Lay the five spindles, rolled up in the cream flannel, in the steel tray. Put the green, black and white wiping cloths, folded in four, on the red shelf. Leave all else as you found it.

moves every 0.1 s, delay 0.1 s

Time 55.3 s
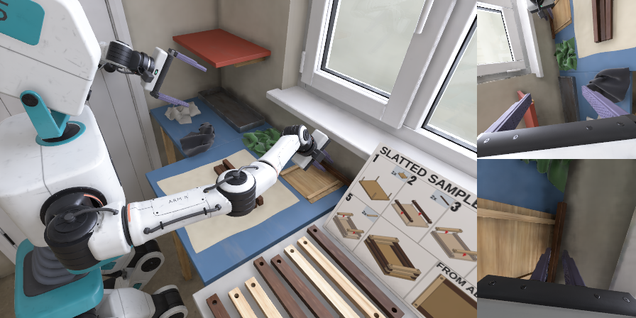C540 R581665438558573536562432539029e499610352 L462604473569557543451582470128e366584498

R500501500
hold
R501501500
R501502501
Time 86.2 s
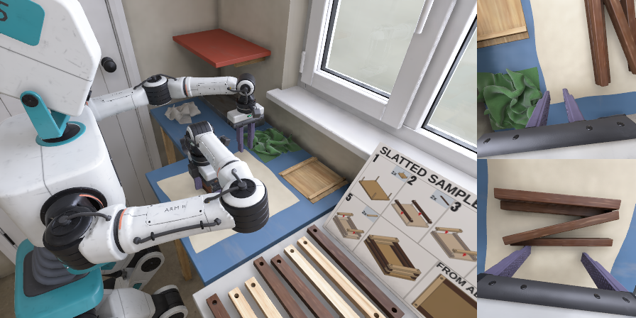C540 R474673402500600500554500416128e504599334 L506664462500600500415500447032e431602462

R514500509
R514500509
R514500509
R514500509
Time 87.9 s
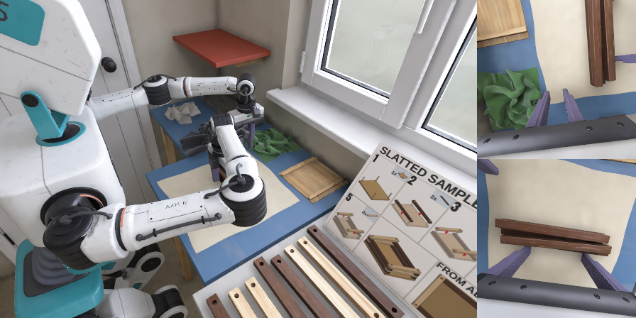C540 R488672411500600500553500415128e503600338 L506664462500600500415500447032e431602462

R498492501
R499493501
R502495502
R504498503
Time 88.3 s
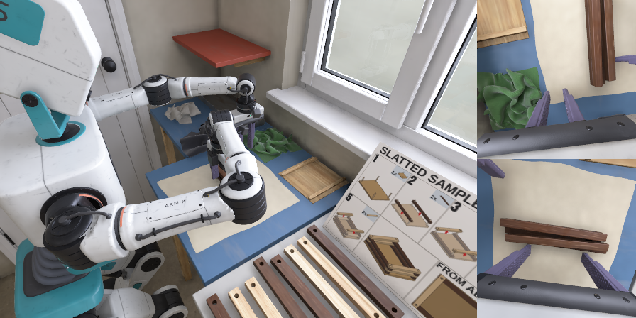C540 R488669412500600500553500415128e503599338 L506664462500600500415500447032e431602462

R505500504
R506500504
R507500504
R506500505
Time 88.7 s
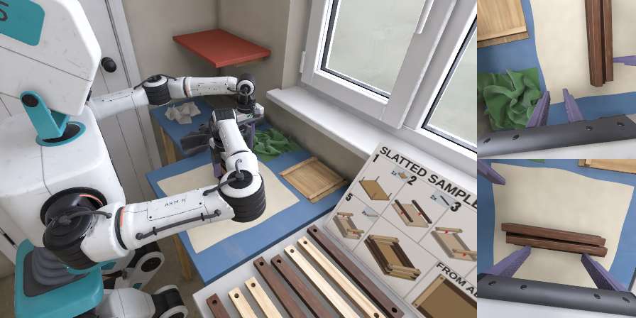C540 R490668413500600500553500415128e503599339 L506664462500600500415500447032e431602462

R504500504
R503500502
hold
hold
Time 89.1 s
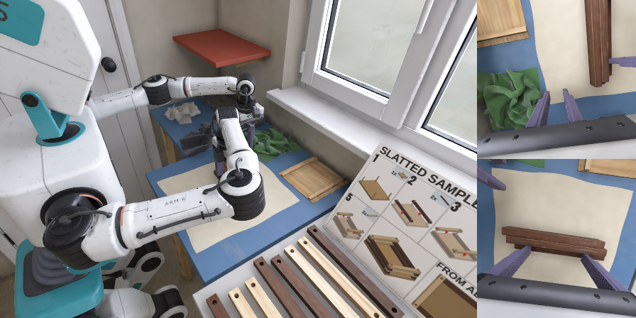C540 R492668415500600500553500415128e502599340 L506664462500600500415500447032e431602462

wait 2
R498498499
R496496498
R496493498
R497490498501499500500
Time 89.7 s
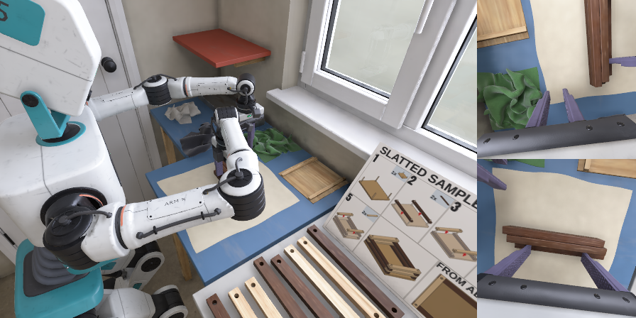C540 R491667414500600500553500415128e502598340 L506664462500600500415500447032e431602462

R498488499
R499487499500500500500
R500490500
R500494500
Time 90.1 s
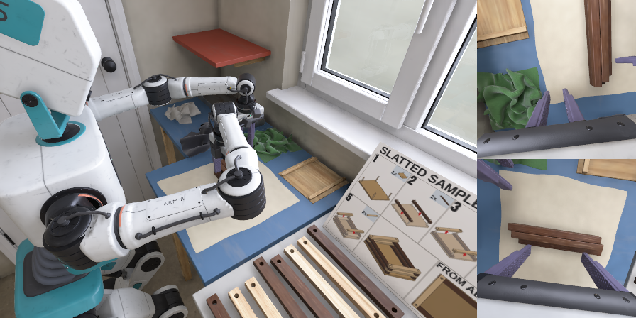C540 R490663414500600501553501415128e502596339 L506664462500600500415500447032e431602462

R500497500
hold
hold
hold
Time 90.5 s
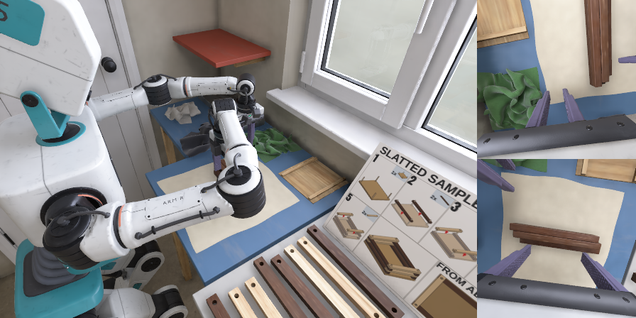C540 R490661414500600501553500415128e502595339 L506664462500600500415500447032e431602462

R505500497500496500493
R510500494500491500481
R515499491500487500500
R518499489500484500469
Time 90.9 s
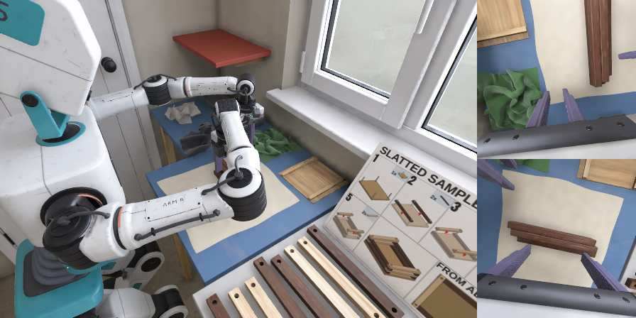C540 R493661412500600501561500421128e503596338 L506664462500600500415500447032e431602462

R519499488500483500500
R519499488499483500481e501497490
R519499489499483500500e501498489
R519498489500483500488
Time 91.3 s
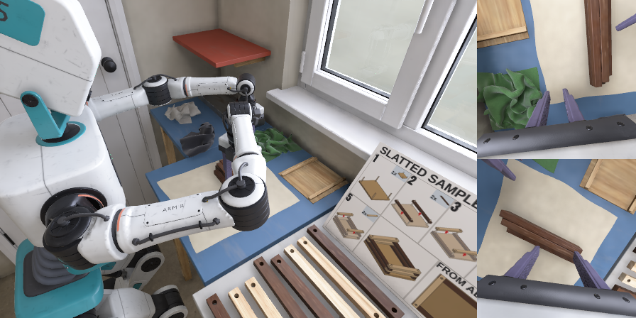C540 R502660407500600500579500439086e504596332 L506664462500600500415500447032e431602462

R519499488500483500500
R519499488500483500488 L500500500499500500500
R519499489500483500500 L500500500
R519499489500483499488
